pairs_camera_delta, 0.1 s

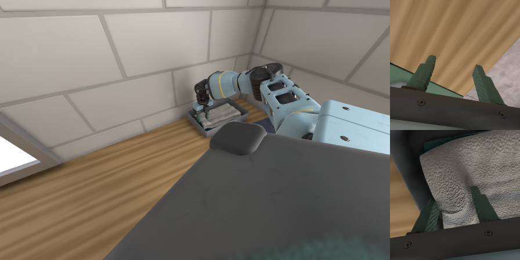R 48 -72 815, 3 69 72, 86 -38 34, 50. L -448 420 165, 0 71 70, 76 45 -46, 60. Base. Head -50 45. Camera 1379, 0 -71 -71

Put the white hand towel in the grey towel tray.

R: position x=-3 y=+1 z=-1 | L: position x=+0 y=+0 z=+0
